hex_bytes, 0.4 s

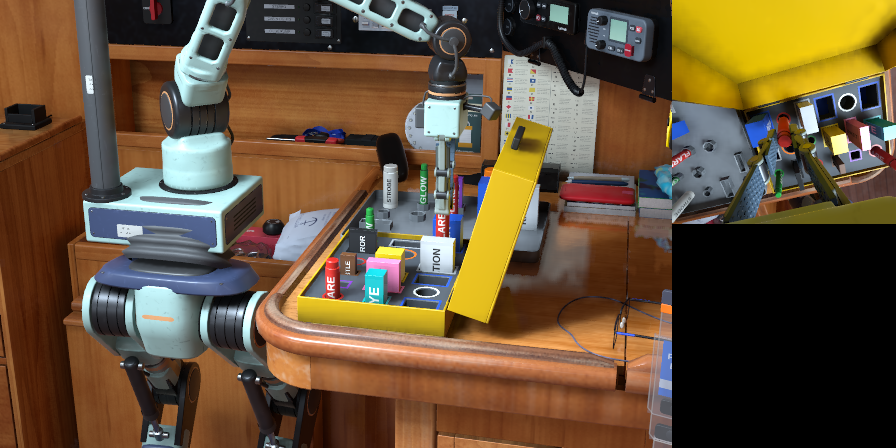R 181 569 1703, 0 100 0, -26 0 -96, 22. Base. Camera 720, 0 34 94, 100 1 0

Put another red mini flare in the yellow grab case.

8067FE92E800800800E11800800800
